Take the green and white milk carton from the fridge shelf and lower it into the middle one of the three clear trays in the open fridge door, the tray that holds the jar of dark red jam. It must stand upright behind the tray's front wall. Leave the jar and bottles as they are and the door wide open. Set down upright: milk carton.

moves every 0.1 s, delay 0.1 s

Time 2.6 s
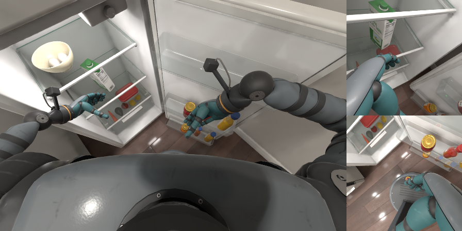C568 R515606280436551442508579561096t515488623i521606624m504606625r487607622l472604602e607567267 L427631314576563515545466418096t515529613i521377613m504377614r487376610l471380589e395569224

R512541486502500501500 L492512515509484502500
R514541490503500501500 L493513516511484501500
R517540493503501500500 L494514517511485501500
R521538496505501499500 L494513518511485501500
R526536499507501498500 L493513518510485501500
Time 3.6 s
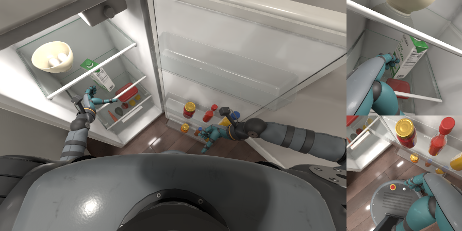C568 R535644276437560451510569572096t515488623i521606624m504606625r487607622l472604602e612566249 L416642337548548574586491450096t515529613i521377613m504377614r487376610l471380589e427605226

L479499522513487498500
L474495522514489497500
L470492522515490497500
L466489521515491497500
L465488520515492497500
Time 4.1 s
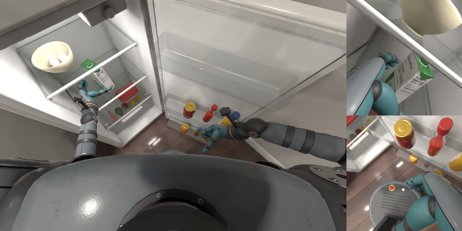C568 R535644276437560451510569572096t515488623i521606624m504606625r487607622l472604602e612566248 L402640351531524592595498469096t515529613i521377613m504377614r487376610l471380589e433609240

L467487517514494498500
L472487512512496498500
L481490506508497499500
L492495502
hold
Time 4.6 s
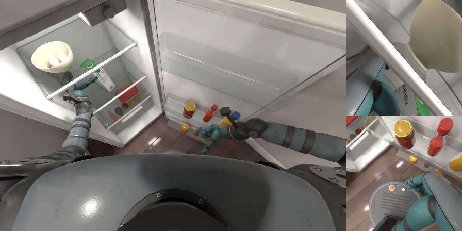C568 R535644276437560451510569572096t515488623i521606624m504606625r487607622l472604602e613566248 L386633359522500598598500478096t515529613i521377613m504377614r487376610l471380589e425603256

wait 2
L500500499
hold
L501499498
R500500499
hold
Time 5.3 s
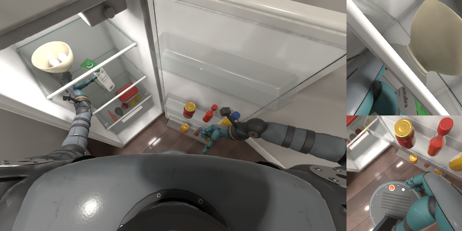C568 R535644276437560451510569572096t515488623i521606624m504606625r487607622l472604602e613566248 L386633359521500598598500479096t515529613i521377613m504377614r487376610l471380589e425603256

hold
R500501499 L500500500
R500505499e500504502 L500504500e502506502
R500513499e500512502 L500512499e502515501
R501520500e500519501 L500521499e501519502
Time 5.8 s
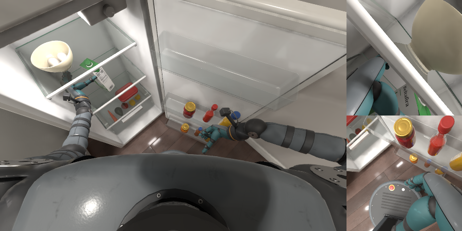C568 R535644276437560451510569572096t515488623i521606624m504606625r487607622l472604602e613565249 L386633359521500598598500479096t515529613i521377613m504377614r487376610l471380589e425604256

R500525499e499523501 L500525499e500519505
R500523499e499523501 L500522499e500519504
R500520499e500520500 L500519499e500519502
R501519499e500519500 L501518499e500519501
R500519500e500519500 L501518500e500519502
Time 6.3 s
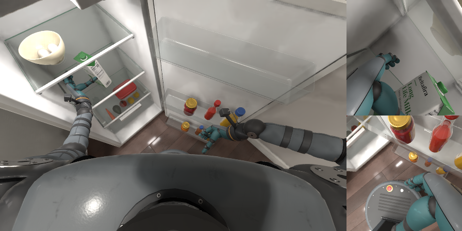C568 R535645276437560451510569572096t515488623i521606624m504606625r487607622l472604602e612565249 L386635359521500598598500479096t515529613i521377613m504377614r487376610l471380589e425602257

R500515500e501518500 L500515500e500520498
R500508500e501511500 L500507499e500516495
Le500507497
hold
R500500499
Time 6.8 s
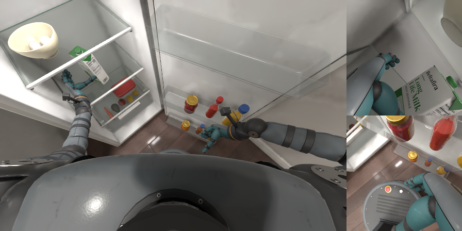C568 R535644276437560451510569572096t515488623i521606624m504606625r487607622l472604602e613565249 L386633359521500598598500479096t515529613i521377613m504377614r487376610l471380589e425604256

hold
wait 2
Le492496501
Le488494501
Le489494501
Le490494502
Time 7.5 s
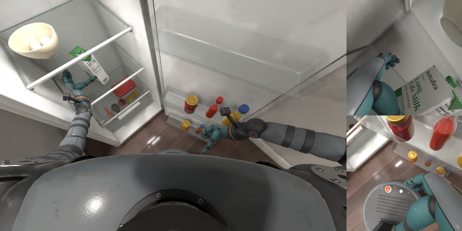C568 R535644276437560451510569572096t515488623i521606624m504606625r487607622l472604602e613565249 L386633359521500598598500479096t515529613i521377613m504377614r487376610l471380589e422602256

Le489493503
Le489493504
Le490492504
L501499500e491492505
Le491492506
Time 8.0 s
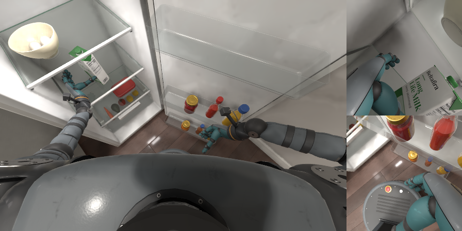C568 R535644276437560451510569572096t515488623i521606624m504606625r487607622l472604602e613565249 L386633359521501598598500479096t515529613i521377613m504377614r487376610l471380589e416597257

hold
L500499499
L500499499
Le498498503
hold
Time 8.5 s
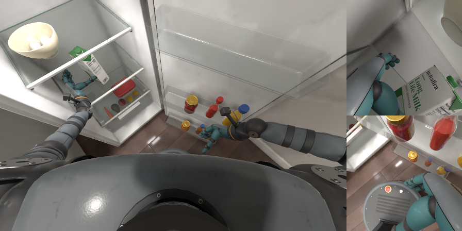C568 R535644276437560451510569572096t515488623i521606624m504606625r487607622l472604602e613565249 L386633359521501598598500479096t515529613i521377613m504377614r487376610l471380589e414595258

Ll500498499
L503495504500502500500t500494504i500506505m500506505r500505504l501503503
L507489512500504500500t500488507i500512508m500511508r500511508l501509508
L510486519501506500500i500513508m500512508r500511508l501512510
L511489522500507500500i500513508m500513507r500512507l500511508
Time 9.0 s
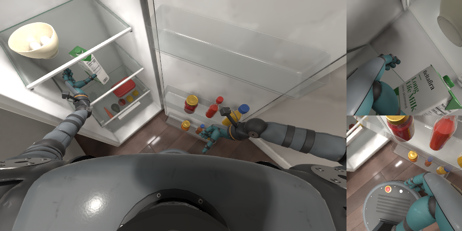C568 R535644276437560451510569572096t515488623i521606624m504606625r487607622l472604602e613565249 L387631361524500597597500476096t515525616i521382617m504381618r487380614l472385594e413595259

L510493521500507500500i500511505m500512504r500512505l500510506
L508497517500506500500t500498501i500510504m500512503r500512503l500510505
L505499511t500496503i500510502m500511501r500510501l499505503
L502499504500501500500t500493503i500507500m500511500r500511500l499503502
Lt500489503i500505500m500505500r500506500
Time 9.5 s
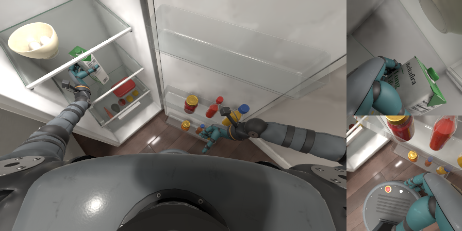C568 R535644276437560451510569572096t515488623i521606624m504606625r487607622l472604602e613565249 L392628372535500594594500465096t515515622i521401625m504402626r487400621l473406607e416592269

Lt500489502i500498500m500500499r500505500
Lt500492502i500503501m500502500r500502500l500502501
Lt500488503i500509501m500505500r500503501
Lt500481503i500513501m500509500r500505501
Lt500477503i500511501m500509500r500506501l500501500
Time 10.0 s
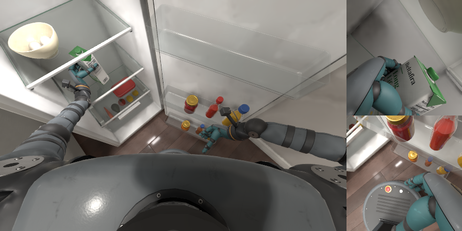C568 R535644276437560451510569572096t515488623i521606624m504606625r487607622l472604602e613565249 L392628372535500594594500465088t515507624i521404626m504404625r487404621l472406608e416592269

Lr501505500
Lt500479502l500502501
hold
hold
hold
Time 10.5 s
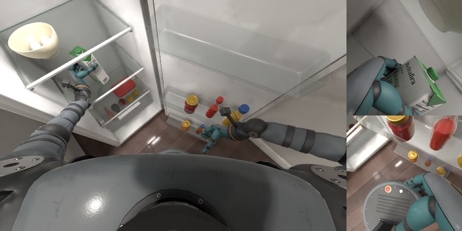C568 R535644276437560451510569572096t515488623i521606624m504606625r487607622l472604602e613565249 L392628372535500594594500465085t515505624i521405625m504405625r488405621l472408608e416592269

hold
hold
Lt499480502i500511501r500506501
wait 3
Lr500504500
hold
L501498499
hold
hold
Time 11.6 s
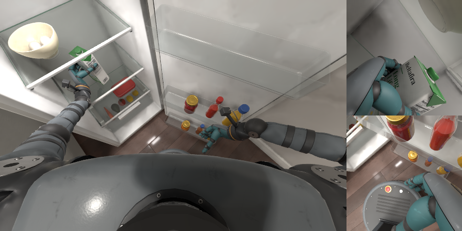C568 R535644276437560451510569572096t515488623i521606624m504606625r487607622l472604602e613565249 L392628372535500594594500465085t515505624i521405625m504406625r487405622l472407608e416592269

L500497499
L500492499t500472502i499515501m501510500r501506500
L500487499t500470502i500516501m501511500
L501489499i500516501r501507500
L501494499t501469502
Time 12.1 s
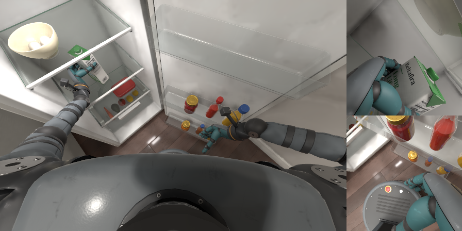C568 R535644276437560451510569572096t515488623i521606624m504606625r487607622l472604602e613565248 L392625371535500594594500465084t514505624i521406626m504406625r487405621l472407608e414591266

hold
hold
L515499492500504500500
L530500485500508500500
L538500477501510500500
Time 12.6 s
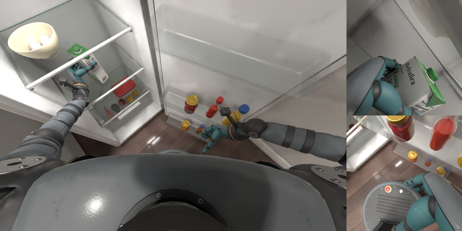C568 R535644276437560451510569572096t515488623i521606624m504606625r487607622l472604602e613565248 L395624370537500593593500463084t514505624i521406626m504406626r487405621l472407608e413592263

L541497473501510500500e488499473
L545498471500509500500e491499473
L547497473500507500500e497502475
L549496475501504500500e502506478
L551494477501503500500t502470502r501507501
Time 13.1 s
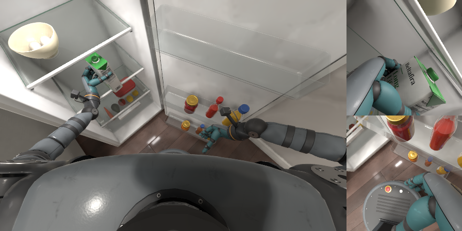C568 R535644276437560451510569572096t515488623i521606624m504606625r487607622l472604602e613565249 L418625357551501586586500449084t514505624i521406626m504406626r487405621l472407608e408592248

L551493479
L551491482
L551488483500500499500
L552486484500499499500
L552484485500499500500e523516494
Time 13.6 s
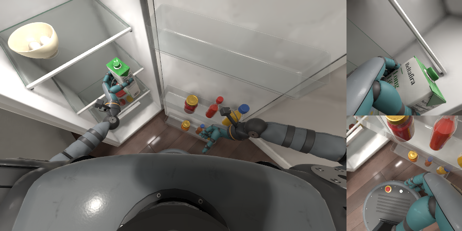C568 R535644276437560451510569572096t515488623i521606624m504606625r487607622l472604602e613565249 L448620345552500585585499448084t515505625i521406626m504406626r487405622l472408608e418601237

L552482487500499500500e525515497
L550481488501498500500e530516499
L551481489501498500500t500471502r500506500
L551482490
L551484491500499500500
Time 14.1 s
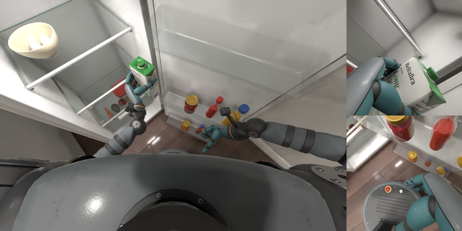C568 R535644276437560451510569572096t515488623i521606624m504606625r487607622l472604602e612565249 L473612339549501587587499451084t515505625i521406626m504406626r487405622l472408608e431608236

L551491493
L549499495501499500500
L539510499
L526516502
L512512502
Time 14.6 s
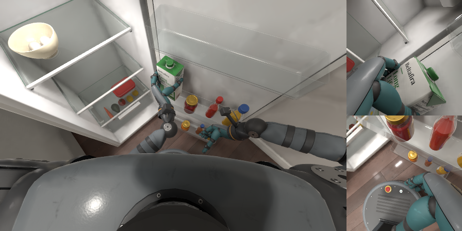C568 R535644276437560451510569572096t515488623i521606624m504606625r487607622l472604602e612565249 L499610337547500588588500453084t515505624i521406626m504406626r487405622l472408608e452613239

hold
hold
hold
hold
hold
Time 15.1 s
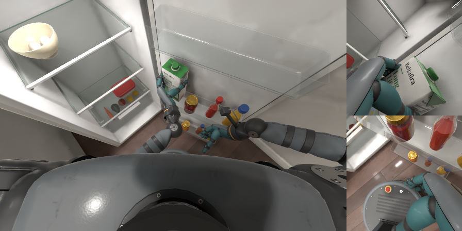C568 R535644276437560451510569572096t515488623i521606624m504606625r487607622l472604602e612565249 L503613338547500588588499453084t515505624i521406626m504406626r487405622l472408608e455613240

L498500500
L497501500
hold
hold
hold
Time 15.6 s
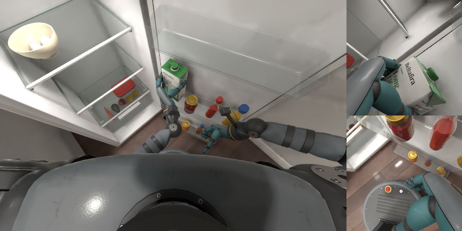C568 R535644276437560451510569572096t515488623i521606624m504606625r487607622l472604602e612565249 L502613338547500588588499453084t515505624i521406626m504406626r487405622l472408608e454613240

L499513499t500472502i500516501m500511500r501507501
L499527499e500500508
L499534499e501500510
L499534500e505500510
L500531499r501506500l499502501e507500509
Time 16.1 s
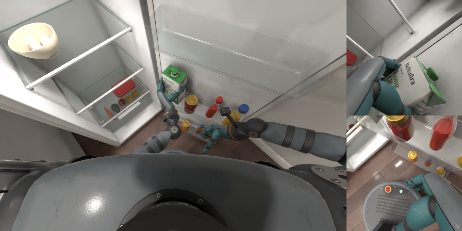C568 R535644276437560451510569572096t515488623i521606624m504606625r487607622l472604602e612565249 L502623338547500588588500453084t514505624i521406626m504406626r487406622l472408608e454613242

L500525499e506500508
L499518499e506500507
L499512500e505500505
L499506500e503500503
Le501500501
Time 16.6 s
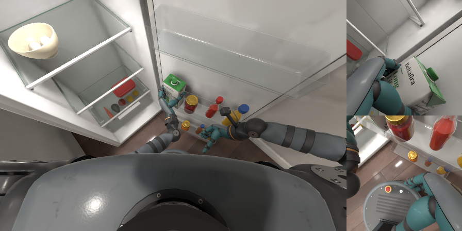C568 R535644276437560451510569572096t515488623i521606624m504606625r487607622l472604602e612565249 L502636338547499588588500453084t515505624i521406626m504406626r487406622l472408608e457613247

hold
hold
Lt499486502i500508501m500505500r500503500l500501500
Lt499500500i499500500m500500501r499500500l500499500
L499501499t500501500i500499500m500499500r500499500
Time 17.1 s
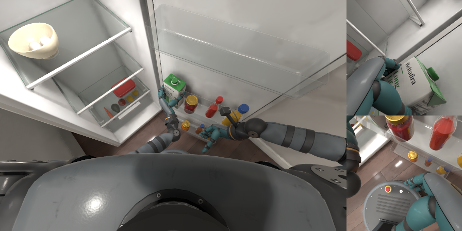C568 R535644276437560451510569572096t515488623i521606624m504606625r487607622l472604602e612565249 L502636338547500588588500453085t515506624i521406626m504406626r488405622l472408608e457613247

Lt500501500i500498500m500498500r500498500l499498499
L499500499i500498500m500498499r500498500l499497499
L498499498t500500501i500498500m500497500r500497500
L493498491t500506498i500490498m500490499r500492500l499489495
L487497482500499500500t500514493i500483494m500485496r500485496l500485492
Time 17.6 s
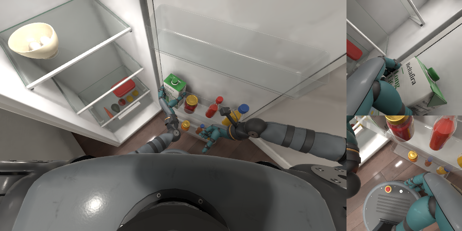C568 R535644276437560451510569572096t515488623i521606624m504606625r487607622l472604602e612565249 L502636338547500588588500453092t515510624i521402625m504403626r487403622l472407608e457613246

L483494473m500485495r500485495l501487493
L480491467500500500500t499507496i500492496
L477488465t500500499l500496497
L477487465t500498501e469492474
L480489470500500500500r500499500l499496497
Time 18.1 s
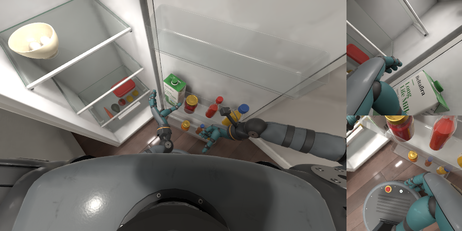C568 R535644276437560451510569572096t515488623i521606624m504606625r487607622l472604602e612565249 L492632321547501588588499453096t515521618i521386620m504386621r487386617l473393600e442611230

L484491477
L491494487500500500500
L497498495l499496497
hold
hold
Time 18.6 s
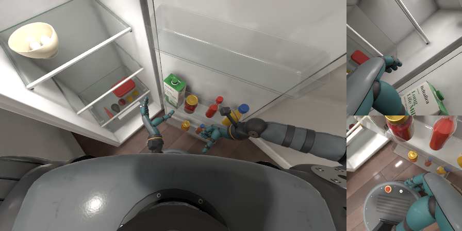C568 R535644276437560451510569572096t515488623i521606624m504606625r487607622l472604602e612565249 L486629313547502588588499453096t515521618i521386620m504386621r487385617l472390598e437608225

hold
Ll500499499
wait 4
Ll499497498
hold
hold
hold
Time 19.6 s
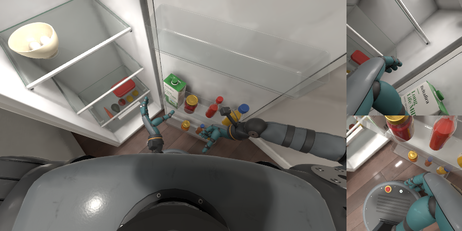C568 R535644276437560451510569572096t515488623i521606624m504606625r487607622l472604602e612565249 L486629313547502588588499453096t515521618i521386620m504386621r487385617l472387596e437608225

hold
Ll500501500
hold
hold
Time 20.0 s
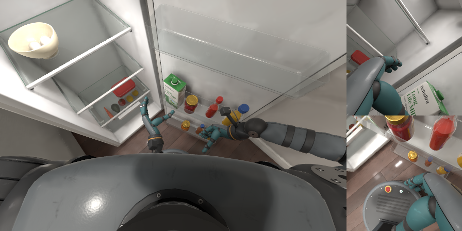C568 R535644276437560451510569572096t515488623i521606624m504606625r487607622l472604602e612565249 L486629313547502588588499453096t515521618i521386620m504386621r487385617l472388597e437608225

hold
Ll500500501
hold
hold
hold
hold
Ll500499499
done
